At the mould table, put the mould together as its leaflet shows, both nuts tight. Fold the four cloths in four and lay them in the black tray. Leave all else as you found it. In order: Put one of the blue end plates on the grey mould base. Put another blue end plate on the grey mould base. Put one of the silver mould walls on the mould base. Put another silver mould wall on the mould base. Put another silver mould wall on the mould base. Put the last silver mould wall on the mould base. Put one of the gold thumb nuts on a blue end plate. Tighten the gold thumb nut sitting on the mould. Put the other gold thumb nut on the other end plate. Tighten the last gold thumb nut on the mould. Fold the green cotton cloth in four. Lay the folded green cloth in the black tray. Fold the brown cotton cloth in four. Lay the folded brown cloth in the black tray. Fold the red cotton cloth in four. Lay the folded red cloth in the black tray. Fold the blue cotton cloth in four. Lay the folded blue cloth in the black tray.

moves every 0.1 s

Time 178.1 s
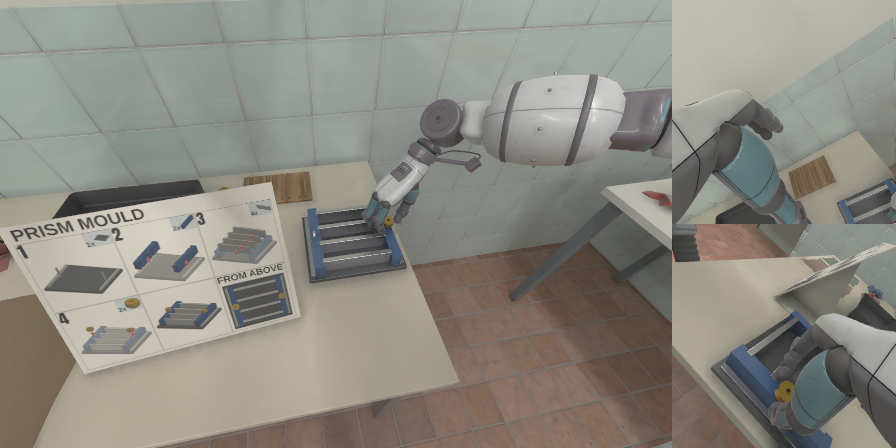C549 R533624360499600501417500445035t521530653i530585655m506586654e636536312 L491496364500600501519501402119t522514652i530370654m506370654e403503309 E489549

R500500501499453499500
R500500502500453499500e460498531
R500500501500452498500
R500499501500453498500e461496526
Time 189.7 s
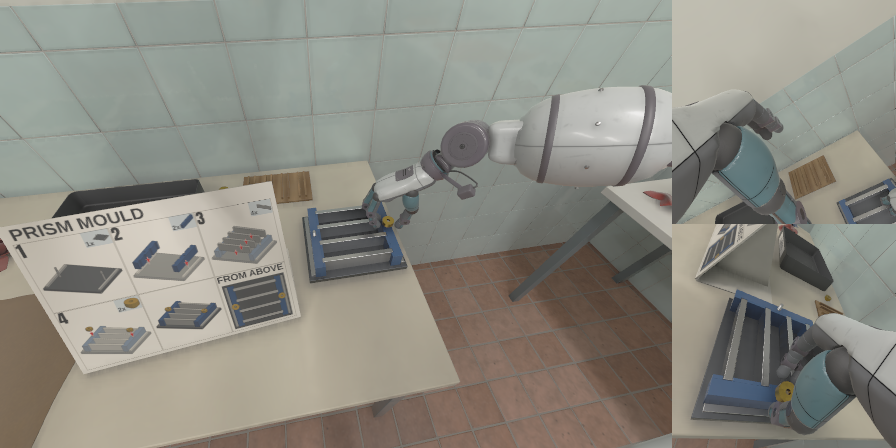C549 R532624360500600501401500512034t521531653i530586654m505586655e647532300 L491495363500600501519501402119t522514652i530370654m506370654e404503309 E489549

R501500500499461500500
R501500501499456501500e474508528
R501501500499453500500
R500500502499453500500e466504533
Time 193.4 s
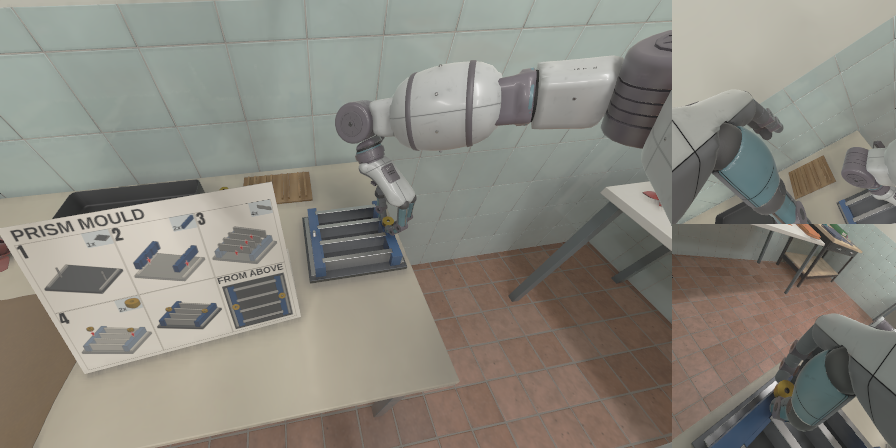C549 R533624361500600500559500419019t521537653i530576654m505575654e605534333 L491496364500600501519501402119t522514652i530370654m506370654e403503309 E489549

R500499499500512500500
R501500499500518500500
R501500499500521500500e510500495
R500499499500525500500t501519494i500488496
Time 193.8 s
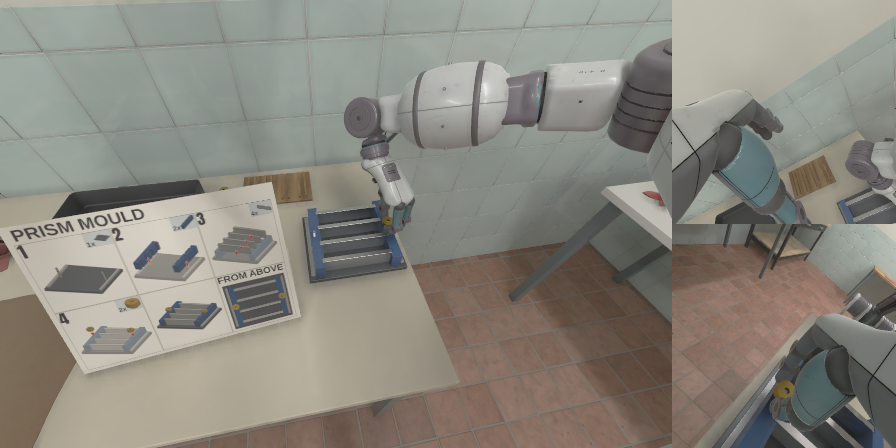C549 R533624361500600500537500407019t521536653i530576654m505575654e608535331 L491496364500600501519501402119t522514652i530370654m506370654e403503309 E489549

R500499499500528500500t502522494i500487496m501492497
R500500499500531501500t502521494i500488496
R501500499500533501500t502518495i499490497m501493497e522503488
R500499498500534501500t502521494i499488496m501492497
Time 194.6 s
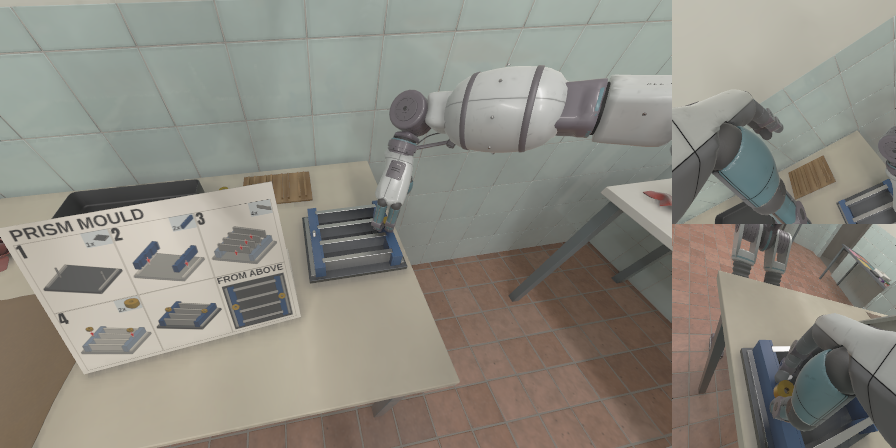C549 R533624361501600500448500414018t521536653i530575654m506575655e624537321 L491496364500600501519501402119t522514652i530370654m506370654e403503309 E489549

R499500498500534501500e527500479
R499500498500535501500
R499499498501534501500
R499500498501534501500e526498476
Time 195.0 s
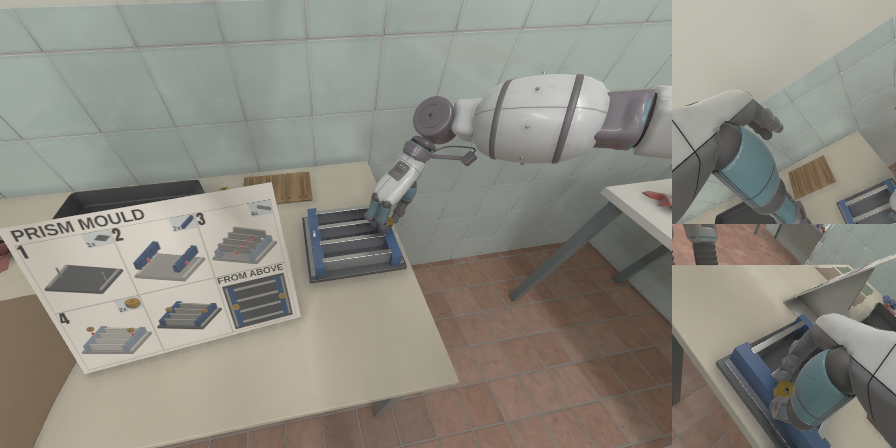C549 R533625361501600500415501448018t522536653i530575654m506574655e635537313 L491496364500600501519501402119t522514652i530370654m506370654e403503309 E489549

R499500498500534501500
R499500498500535501500
R499500498500534501500e522493477
R498500498501534500500
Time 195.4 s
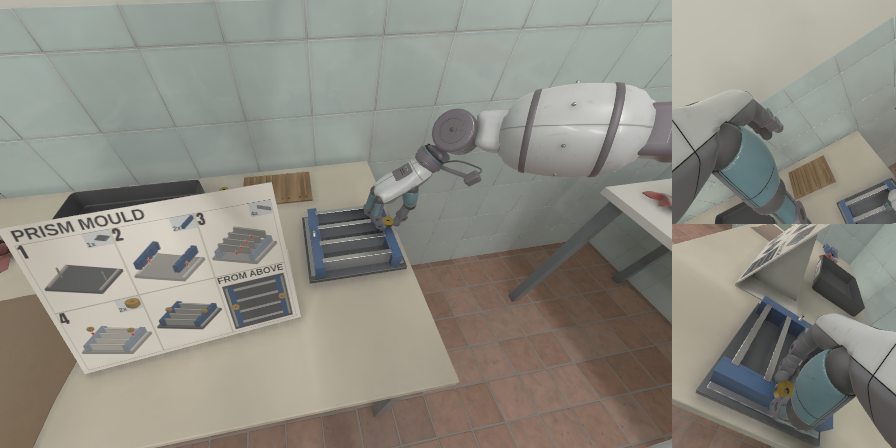C549 R532624361500600499400500493018t521536653i530575654m506574655e643535304 L491496364500600501519501402119t522514652i530370654m506370654e403503309 E489549

R498500498501534500500
R498500498501532500500
R498500498501529501500
R498500498500527500500e508501490
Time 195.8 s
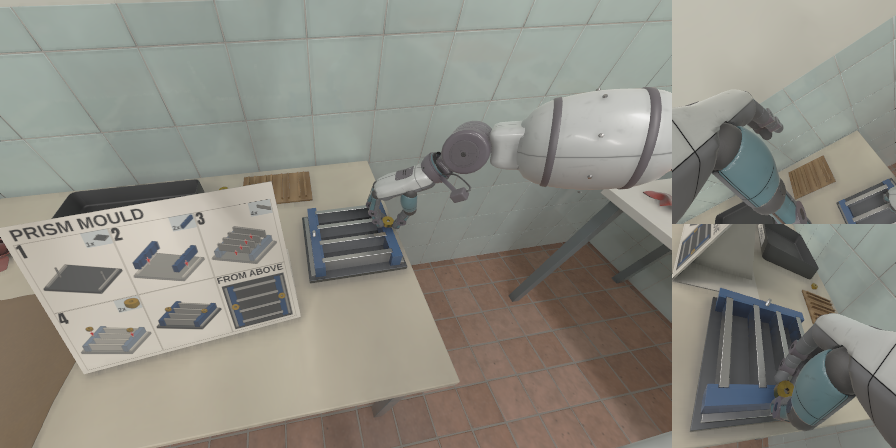C549 R532624361500600500407500536018t521536653i530575654m506575655e648531298 L491496363500600501519501402119t522514652i530370654m506370654e403503309 E489549

R498500498500527500500e507510491
R498500498501528500500
R498500498501530500500
R498500498501531499500
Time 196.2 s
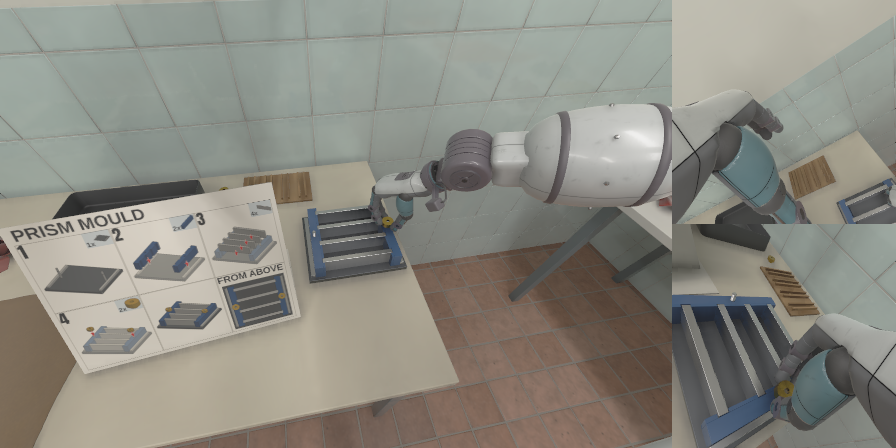C549 R532625361500600499428500570018t521537653i530575654m506575655e650535295 L491496364500600501519501402119t522514652i530370654m506370654e403503309 E489549

R497500499501532499500
R497500499501533500500e491506511
R498500499501534500500
R498500499500534499500
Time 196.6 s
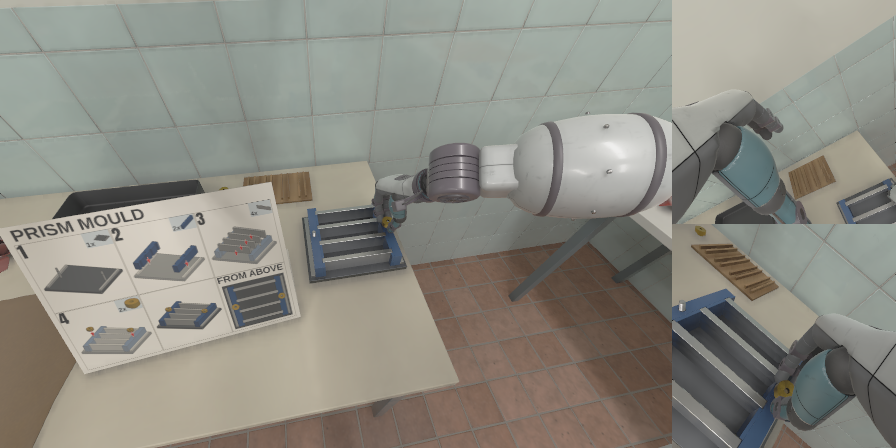C549 R532624361499600500467500594018t521537653i530576654m506575655e648538298 L491496364500600501519501402119t522514652i530370654m506370654e403503309 E489549

R498500499500534499500
R498500500500534499500e475505527
R498500500500534498500
R498500500500534498500
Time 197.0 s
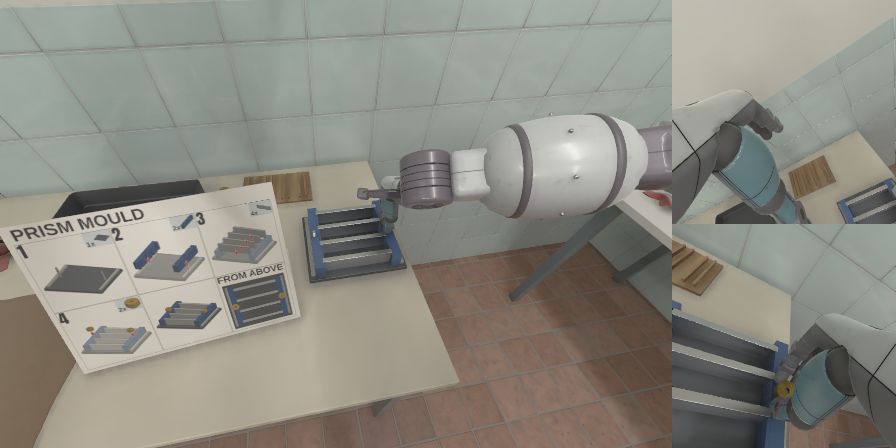C549 R532624361499600500514500599018t521537653i530576654m506575655e640540307 L491496364500600501519501402119t522514652i530370654m506370654e403503309 E489549

R498500500500531498500t505526491e470504528
R498500500500528498500
R498500500500524498500
R499500500500521499500
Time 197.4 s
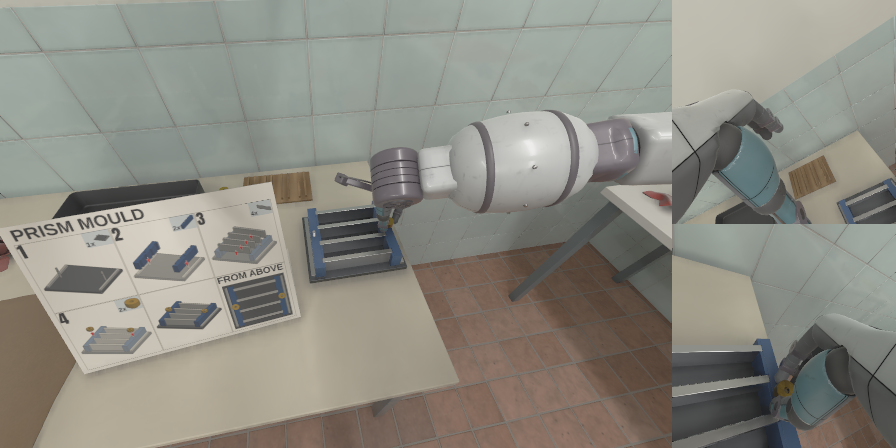C549 R532624361499600500549500587018t522537653i530576654m506575655e630543316 L491496364500600501519501402119t522514652i530370654m506370654e403503309 E489549

R499500500500517499500e484502513
R498500500500513499500
R498500500500508499500
hold
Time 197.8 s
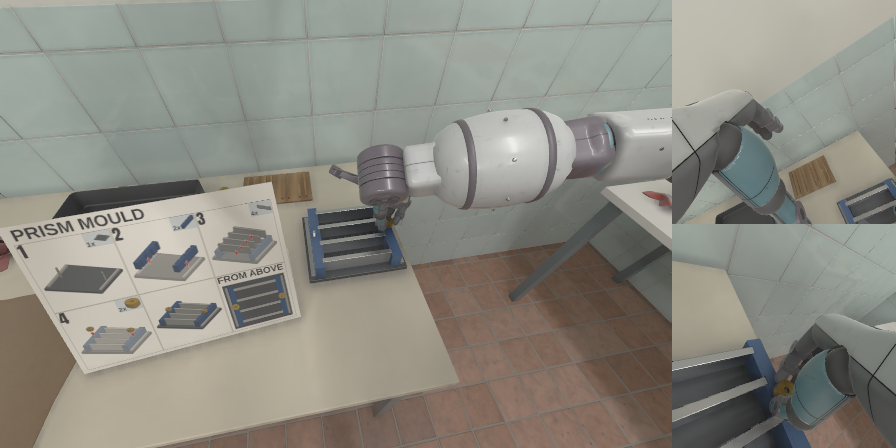C549 R532624362500600501563500578018t522537653i530576654m506575655e626544320 L491496364500600501519501402119t522514652i530370654m506370654e403503309 E489549

hold
Rt502520494i499488496m500492497
Rt501508498i500495499m500497499
Rt500499500i500501500m501500500
Rm501501500
Rt500499500
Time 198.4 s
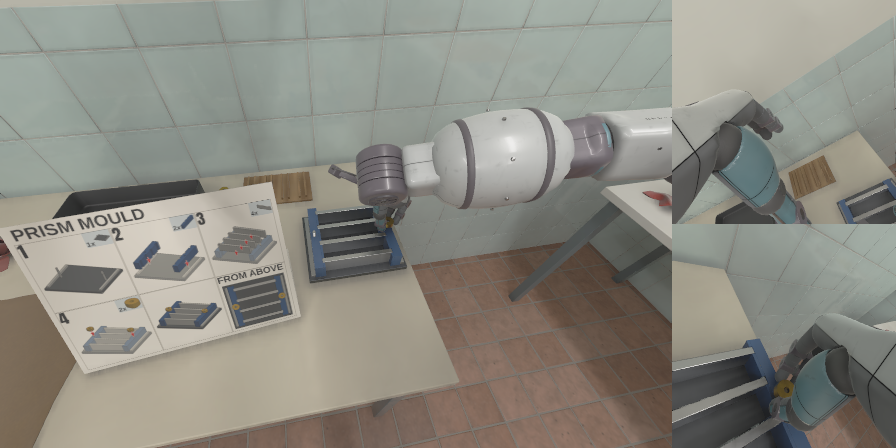C549 R532624362500600500563500578022t522535653i530578655m506577655e625544320 L491496364500600501519501402119t522514652i530370654m506370654e403503309 E489549

Ri500501500m500501500
R499500501t500498500i500502500m500502500
Rt500494500i500506500m500508499
Rt500493500i499507500m500510499
Rt500496500i499505500m500508499
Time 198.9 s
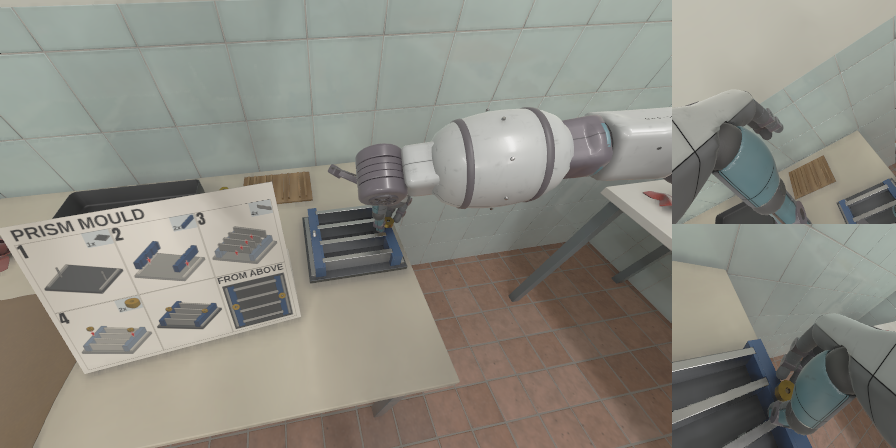C549 R532624362500600500563500578035t522530653i530585655m506586654e625544320 L491496364500600501519501402119t522514652i530370654m506370654e403503309 E489549

Rt499500500m500502500
hold
Rm500498500
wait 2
R500500499500492500500
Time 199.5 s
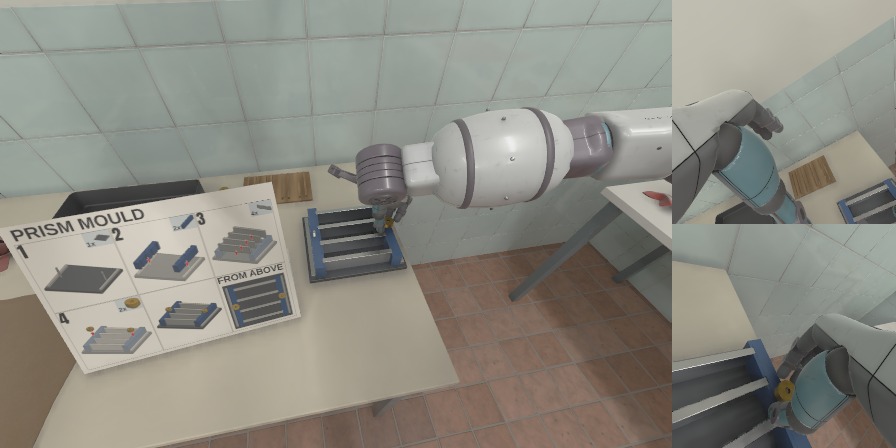C549 R532624362500600500562500578035t521530653i529586655m506586654e625544321 L491496364500600501519501402119t522514652i530370654m506370654e403503309 E489549

R499500499500484500500
R500500499500476500500e520493485
R500500499500471501500
R500500499500466501500
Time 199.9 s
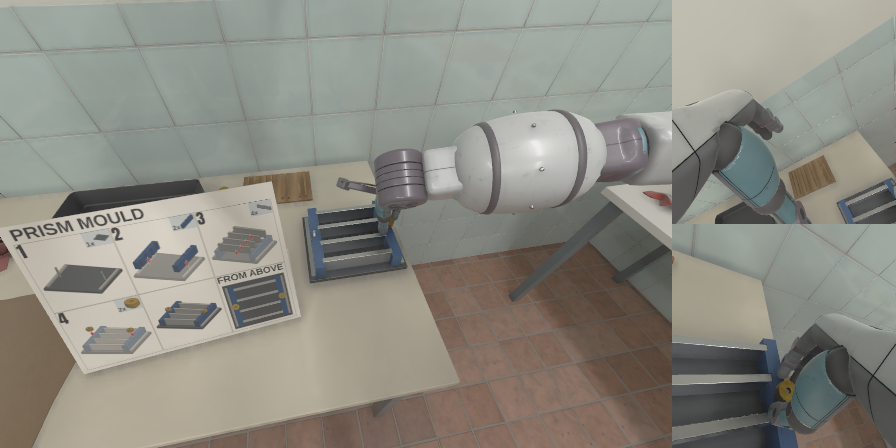C549 R531624361500600500532500595035t521530653i529586655m506586654e632541315 L491496363500600501519501402119t522514652i530370654m506370654e404503309 E489549

R500500498500461501500e533492469
R500500498500457501500
R500500498499455502500
R501500498499455502500e529494467
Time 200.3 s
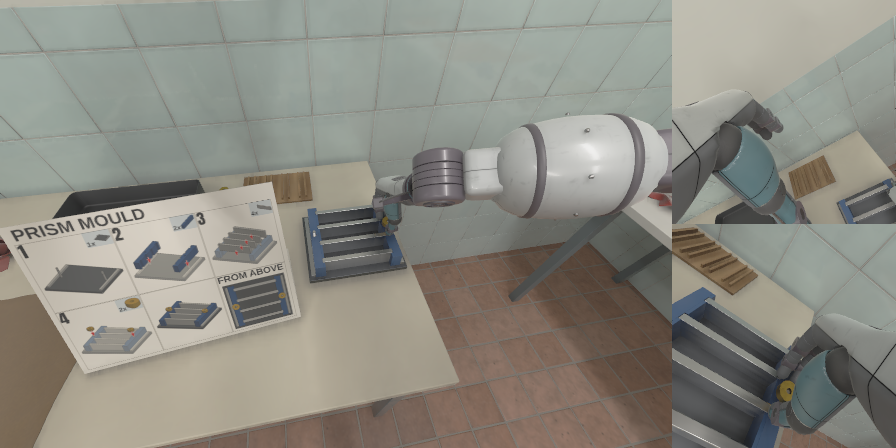C549 R531624361501600500474501596035t521530653i529586655m506586654e644539304 L491496364500600501519501402119t522514652i530370654m506370654e403503309 E489549

R501500498500457502500
R501500499500461502500
R501501499499466502500e509490489
R501499500499469502500e503483496
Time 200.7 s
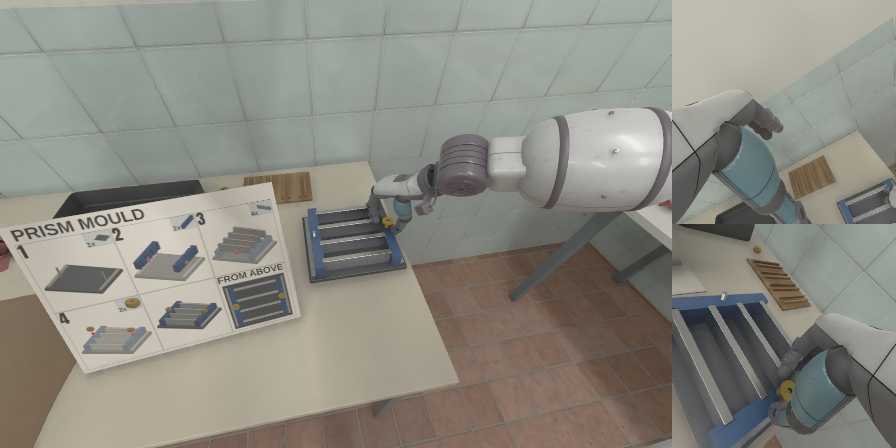C549 R532625360501600500429501570035t521530653i529586655m506585654e650536296 L491496364500600501519501402119t522514652i530370654m506370654e403503309 E489549

R500499500499471502500
R500499501500472501500
R501500501499472501500
R501500501499472501500e494494508
